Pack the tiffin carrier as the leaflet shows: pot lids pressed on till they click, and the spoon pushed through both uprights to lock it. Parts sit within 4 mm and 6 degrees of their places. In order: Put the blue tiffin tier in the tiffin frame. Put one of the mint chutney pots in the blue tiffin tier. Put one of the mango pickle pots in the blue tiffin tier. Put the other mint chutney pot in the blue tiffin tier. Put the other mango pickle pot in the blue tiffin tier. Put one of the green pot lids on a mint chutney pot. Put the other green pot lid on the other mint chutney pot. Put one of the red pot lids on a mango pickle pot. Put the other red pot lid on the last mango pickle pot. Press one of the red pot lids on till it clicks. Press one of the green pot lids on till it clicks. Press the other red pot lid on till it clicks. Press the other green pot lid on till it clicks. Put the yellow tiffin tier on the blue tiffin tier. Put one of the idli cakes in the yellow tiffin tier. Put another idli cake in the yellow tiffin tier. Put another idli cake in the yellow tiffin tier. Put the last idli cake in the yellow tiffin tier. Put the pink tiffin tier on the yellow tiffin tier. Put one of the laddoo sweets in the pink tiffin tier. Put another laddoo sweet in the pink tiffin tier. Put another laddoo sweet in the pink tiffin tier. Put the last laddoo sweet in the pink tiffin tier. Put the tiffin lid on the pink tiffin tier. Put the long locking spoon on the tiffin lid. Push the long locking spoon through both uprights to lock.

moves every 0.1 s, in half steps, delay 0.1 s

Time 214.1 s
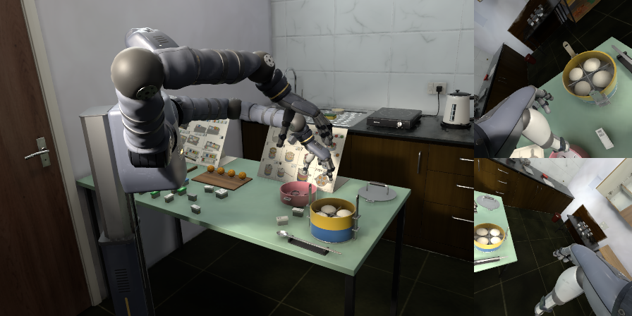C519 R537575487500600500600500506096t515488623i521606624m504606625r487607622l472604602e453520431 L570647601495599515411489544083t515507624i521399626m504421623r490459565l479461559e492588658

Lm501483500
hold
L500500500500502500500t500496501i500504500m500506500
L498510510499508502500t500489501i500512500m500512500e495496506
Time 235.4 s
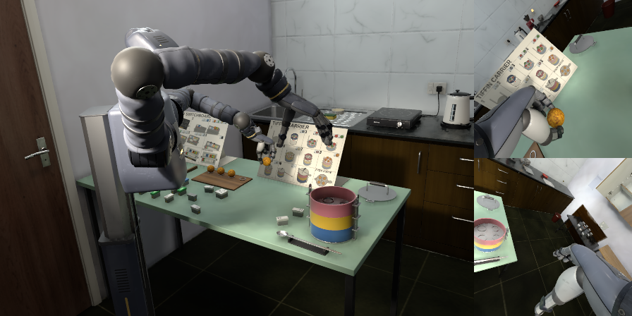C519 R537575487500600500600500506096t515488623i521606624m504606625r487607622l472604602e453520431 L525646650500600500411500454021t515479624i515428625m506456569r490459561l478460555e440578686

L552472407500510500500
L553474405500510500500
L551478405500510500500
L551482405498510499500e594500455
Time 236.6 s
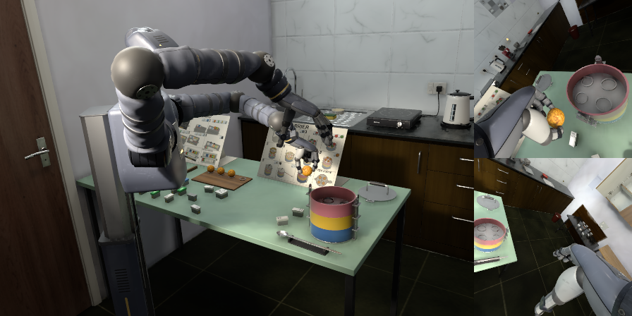C519 R537575487500600500600500506096t515488623i521606624m504606625r487607622l472604602e453520431 L559636588499600500403500477021t515479624i515428625m506456569r490459561l478460555e497581654

L551502405500510500500e550496411
L551502405499512497500
L550510406499512497500
L545516417498510499500
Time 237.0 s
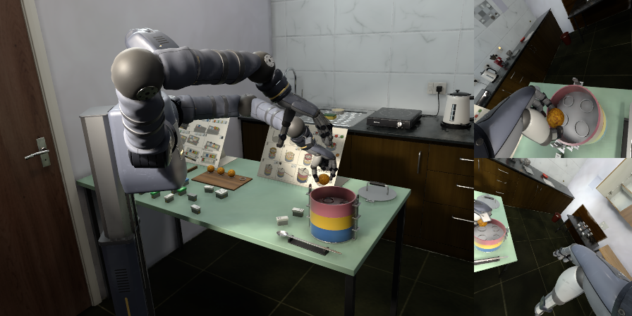C519 R537575486500600500600500506096t515488623i521606624m504606625r487607622l472604602e452520431 L572638564499600500401500486021t514479624i515428625m506456568r490459561l478460555e509582630

L529528447
L513534477501502498500
L504526497
L500508500
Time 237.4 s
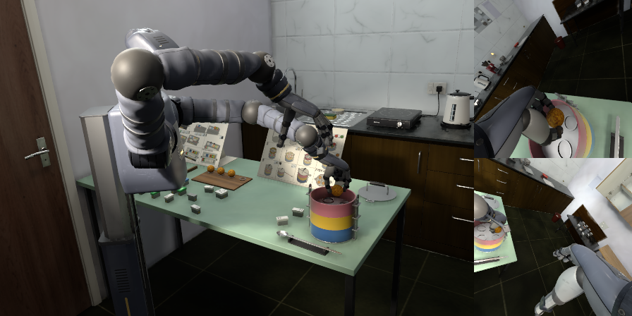C519 R537575486500600500600500506096t515488623i521606624m504606625r487607622l472604602e452520431 L577643554499600500401499490021t514479624i515428625m506456568r490459561l478460555e511585621

L499502502498500499500
hold
hold
hold
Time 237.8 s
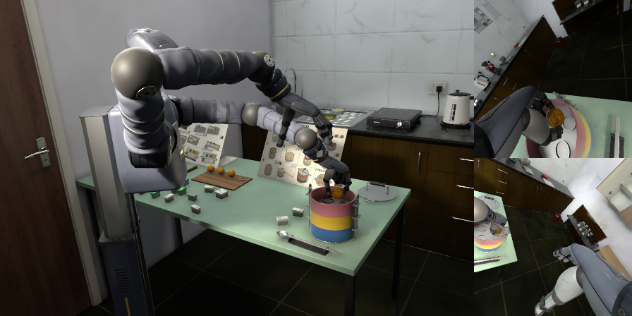C519 R537575487500600500600500506096t515488623i521606624m504606625r487607622l472604602e452520431 L578644554500600500400500490021t514479624i515428625m506456568r490459561l478460555e511586621

hold
L498524499e501504494
L497548496
L497556496
L501548498
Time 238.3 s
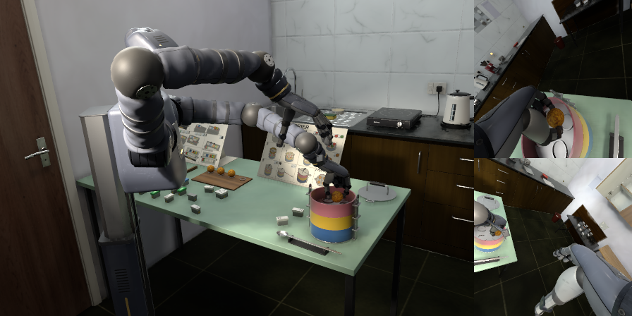C519 R537575487500600500600500506096t515488623i521606624m504606625r487607622l472604602e453520431 L577649554500600500400500490021t514479624i515428625m506456568r490459561l478460555e511588620

L500536500
L499524502
L497512501
hold
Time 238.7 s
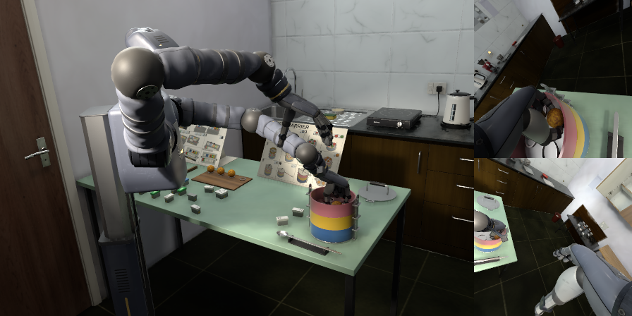C519 R537575487500600500600500506096t515488623i521606624m504606625r487607622l472604602e453520431 L577658554500600500400500490021t514479624i515428625m506456568r490459561l478460555e510593619

hold
Lt500498500i500502500
Lt500499500i500501500
Lt500502500i500499500
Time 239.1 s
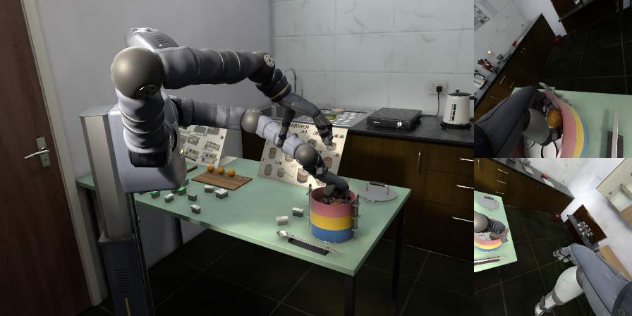C519 R537575487500600500600500506096t515488623i521606624m504606625r487607622l472604602e453520431 L577658554500600500400500490022t514479624i515428625m506456568r490459561l478460555e510593619

L500500500t500503500i500497500
Lt500503500
L500500500m500500501r500500501
Li500499500m500500502r500500502l500500501
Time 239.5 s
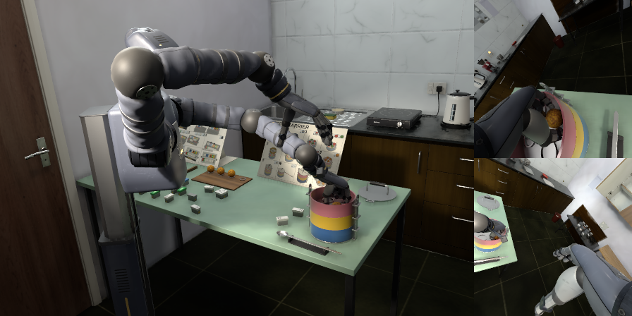C519 R537575487500600500600500506096t515488623i521606624m504606625r487607622l472604602e453520431 L577658554500600500400500490026t514482624i515425625m506456568r490459561l478460555e510593619

Lm500500503l500500502
L500486500t501500500m500500503r500500502
L500462500m500500503r500500502
L497436507t501505500i501494500l500500501e506460516
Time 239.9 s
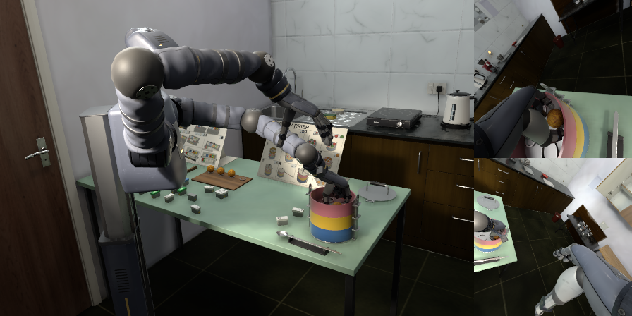C519 R537575487500600500600500506096t515488623i521606624m504606625r487607622l472604602e453520431 L577656554500600500400500490027t514482624i515424625m506457572r490459563l478460557e510593619

L491418515500498500500m500500502r500500502
L478426538500496500500i500496500l500500501
L458458567500492500500t500502500r500501501
L448484588502490501500r500501501
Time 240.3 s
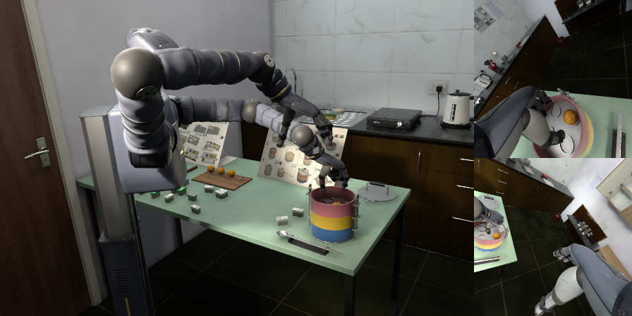C519 R537575486500600500600500506096t515488623i521606624m504606625r487607622l472604602e452520431 L574641559500600500401500488034t515487624i515419625m506457574r490459565l478460558e510584626

L445492596501490503500l501501501e462490591
L445494594499490502500e456488590
L444494593499490502500e451488585
L444494591502492501500
